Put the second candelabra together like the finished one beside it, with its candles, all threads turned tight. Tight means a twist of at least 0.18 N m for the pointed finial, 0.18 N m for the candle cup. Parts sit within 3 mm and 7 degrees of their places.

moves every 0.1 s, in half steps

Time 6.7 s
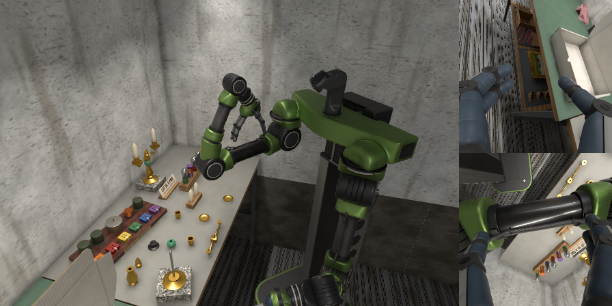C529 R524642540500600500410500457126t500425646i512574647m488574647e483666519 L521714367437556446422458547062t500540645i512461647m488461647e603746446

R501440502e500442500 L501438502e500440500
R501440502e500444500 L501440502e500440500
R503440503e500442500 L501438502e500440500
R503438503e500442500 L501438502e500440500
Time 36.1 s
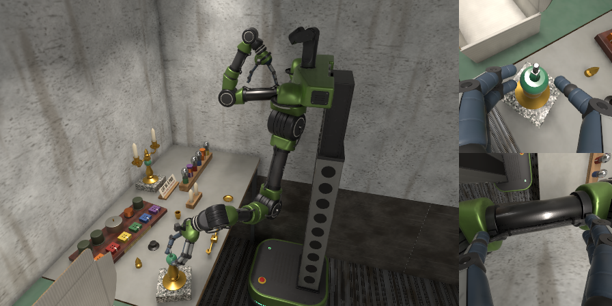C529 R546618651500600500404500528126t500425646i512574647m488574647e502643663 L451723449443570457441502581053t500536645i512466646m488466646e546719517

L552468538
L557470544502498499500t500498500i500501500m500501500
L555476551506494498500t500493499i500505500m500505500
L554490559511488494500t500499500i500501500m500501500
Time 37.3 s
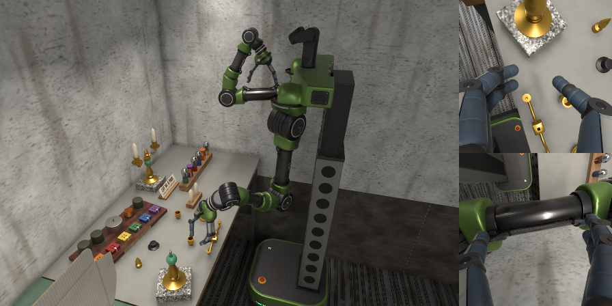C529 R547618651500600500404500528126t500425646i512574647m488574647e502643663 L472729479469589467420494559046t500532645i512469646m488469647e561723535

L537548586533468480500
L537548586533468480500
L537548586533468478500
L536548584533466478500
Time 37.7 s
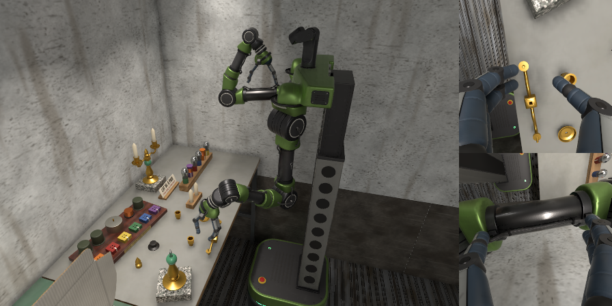C529 R547618651500600500404500528126t500425646i512574647m488574647e502643663 L477737492484596480410494543046t500532645i512469646m488469647e567722539

L537550583533466478500
L535546577532468482500
L532540570529474484500
L525530552521480488500
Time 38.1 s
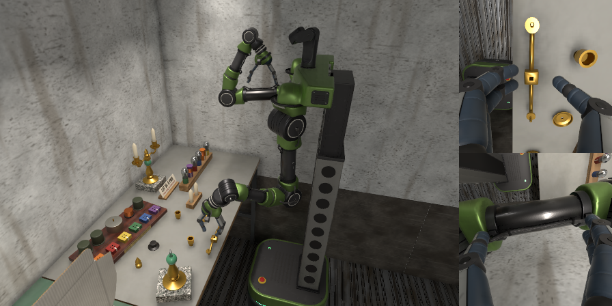C529 R547618651500600500404500528126t500425646i512574647m488574647e502643663 L483744505496600494404498527046t500532645i512469646m488469647e572722541

L515518531
hold
hold
hold
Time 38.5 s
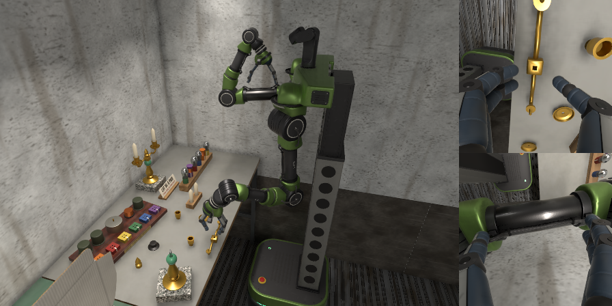C529 R547618651500600500404500528126t500425646i512574647m488574647e502643663 L485747509500600500402500521046t500532645i512469646m488469647e574722541

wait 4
L502500499
hold
hold
L503522500
L501544502
L504562502
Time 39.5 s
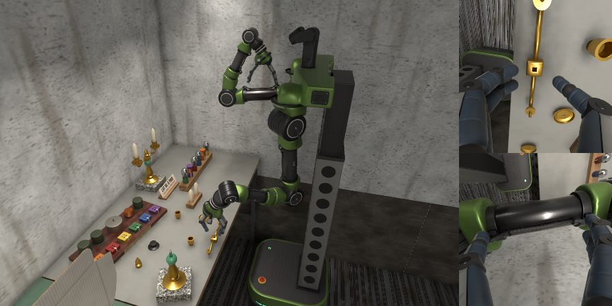C529 R547618651500600500404500528126t500425646i512574647m488574647e502643663 L485749509500600500402500521046t500532645i512469646m488469647e575721542

L503564500
L503558500
L503548500
L503532500
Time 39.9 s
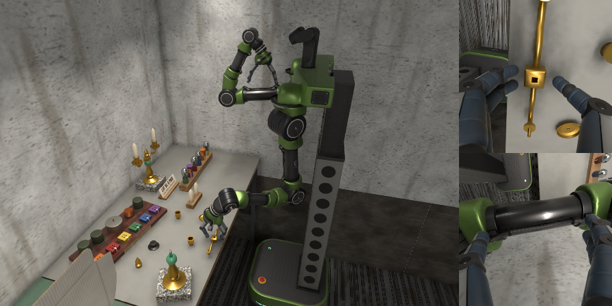C529 R547618651500600500404500528126t500425646i512574647m488574647e502643663 L485759509500600500402500522046t500532645i512469646m488469647e577721543

hold
hold
hold
hold
Lt500497500i500504500m500504500
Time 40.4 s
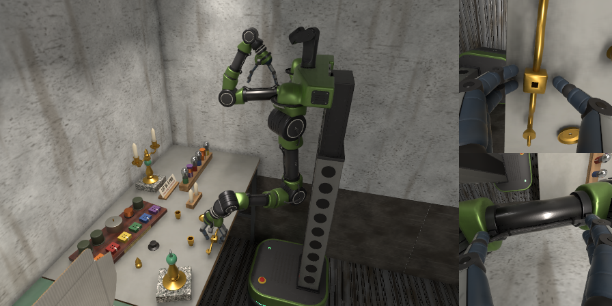C529 R547618651500600500404500528126t500425646i512574647m488574647e502643663 L485761509500600500402500521046t500532645i512469646m488469647e578721543

Lt500489500i500512500m500512500
Lt500489500m500512500
Li500506500m500507500
Lt500495499i500504499m500504499
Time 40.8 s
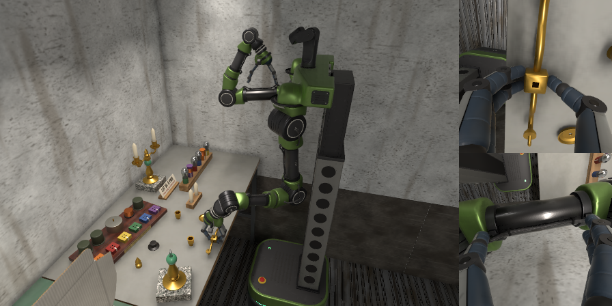C529 R547618651500600500404500528126t500425646i512574647m488574647e502643663 L485761509500600500402500521026t500522645i512479646m488479646e578721543

Lt500486495i500511496m500511496
Lt500477490i500518493m500518493
Lt500477489i500518493m500519493
L502494499t500476489i500520492m500520492
L500476497t500477490i500520493
L498452488498500504500m500521492
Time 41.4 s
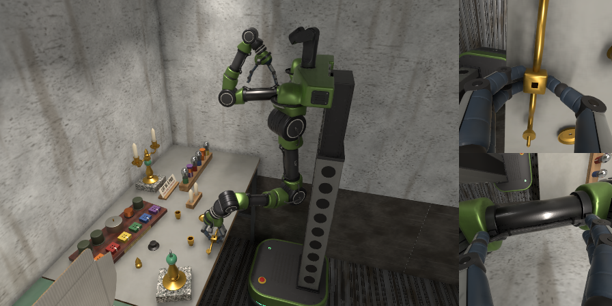C529 R547618651500600500404500528126t500425646i512574647m488574647e502643663 L485761509500600500402500522024t500520644i512479646m488479646e578721543

L490426466496496508500
L483406444493492514500
L476394424490488519500
L473386411487486521500
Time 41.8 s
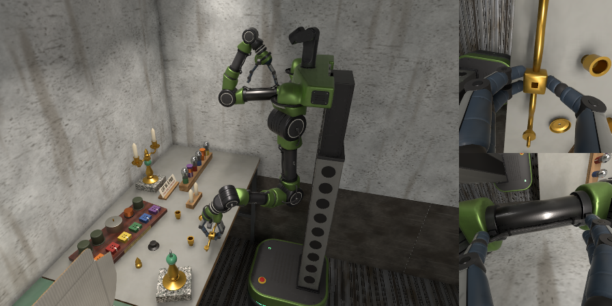C529 R547618651500600500404500528126t500425646i512574647m488574647e502643663 L482748502494600497402495519024t500520644i512479646m488479646e573722542

L474384405487486521500
L472382404487484521500
L471382402487484521500
L465382401488484520500
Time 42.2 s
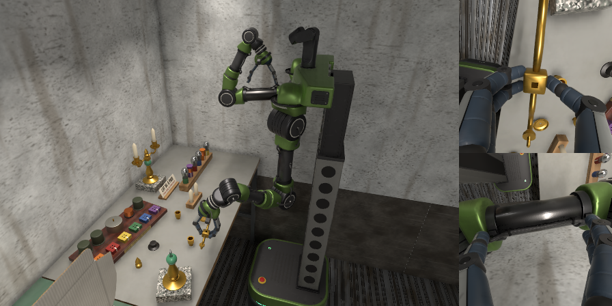C529 R546618651500600500404500528126t500425646i512574647m488574647e502643663 L477731487484598489402485511024t500520644i512479646m488479646e563723536

L457386401491484515500
L447392398496484508500
L435402398503484497500
L420412400510484490500
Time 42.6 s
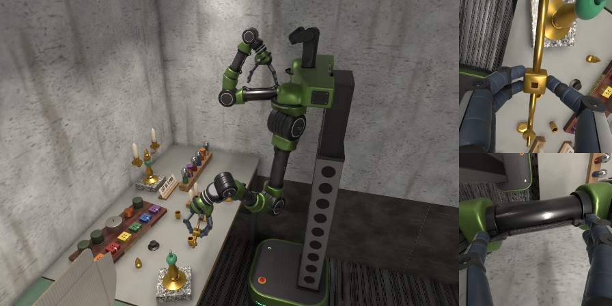C529 R547618651500600500404500528126t500425646i512574647m488574647e502643663 L469715472479597485402479504024t500520644i512479646m488479646e548721523

L406422401516484479500
L400434406521484472500
L410446422523488471500
L428458440521490475500
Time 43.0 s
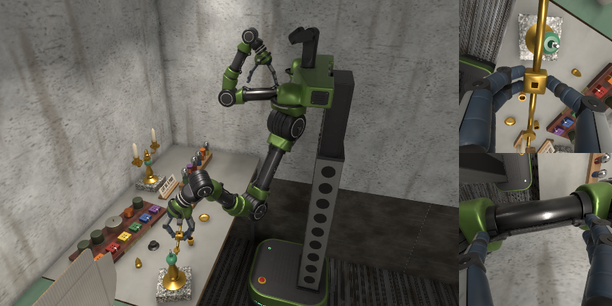C529 R546618651500600500404500528126t500425646i512574647m488574647e502643663 L455706457493600494400492494024t500520644i512479646m488479646e525709503

L455470464
L479482484506496492500
L493490495
hold
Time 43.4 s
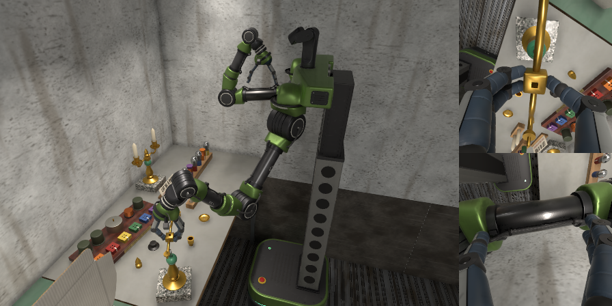C529 R546618651500600500404500528126t500425646i512574647m488574647e502643663 L449702453500600500400500491024t500520644i512479646m488479646e517702497

hold
hold
Lt500478491i500521492
hold
L504494505
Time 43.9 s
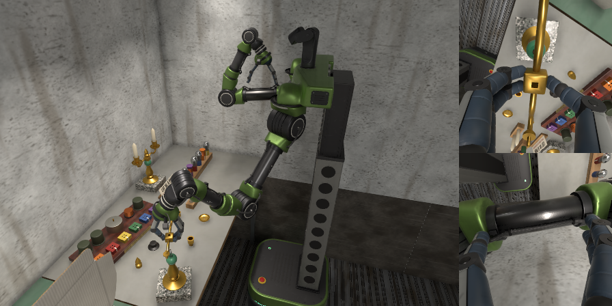C529 R546618651500600500404500528126t500425646i512574647m488574647e502643663 L449703453500600500400500491024t500520644i512480646m488479646e517702497

hold
hold
hold
hold
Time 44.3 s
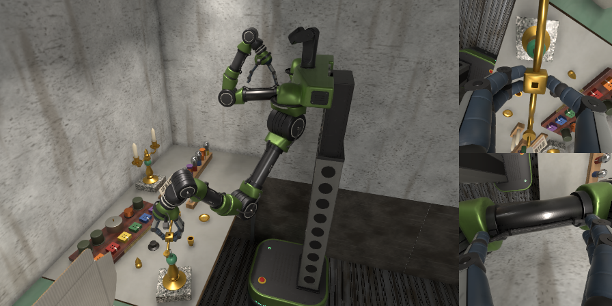C529 R546618651500600500404500528126t500425646i512574647m488574647e502643663 L449702453500600500400500491024t500520644i512480646m488479646e517702497

L506506485
L506518469500500497500
L508528462499498496500
L506530466
